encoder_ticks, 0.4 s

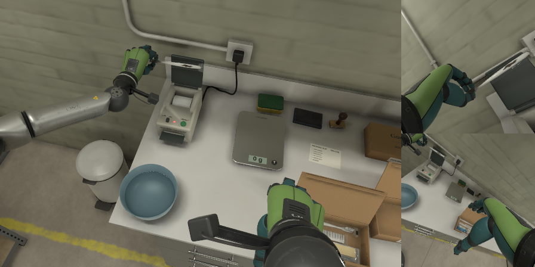R joints 109 24 -69 97 -96 91 -133, 505 -1 405, 0 0 -100, 89 46 0, 96, tips 15 -12 123, 21 106 124, 4 106 125, -13 107 122, -28 104 102. L joints 79 68 -92 75 -13 -39 111, 716 613 195, 68 36 -63, -53 -35 -77, 6, tips 16 -34 125, 24 -55 126, 6 -55 124, -10 -43 56, -22 -41 51. Camera 323 -18 880, 39 39 -84, 74 -68 3
3290,2325,1260,3155,954,3082,540,96,15,-12,123,21,106,124,4,106,125,-13,107,122,-28,104,102,2952,2817,996,2901,1898,1606,3306,6,16,-34,125,24,-55,126,6,-55,124,-10,-43,56,-22,-41,51

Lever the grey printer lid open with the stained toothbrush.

3290,2324,1260,3155,954,3082,540,96,15,-12,123,21,106,124,4,106,125,-13,107,122,-28,104,102,2956,2885,1004,3029,1926,1550,3266,0,21,-53,118,22,-46,122,6,-47,120,-10,-42,56,-22,-42,50
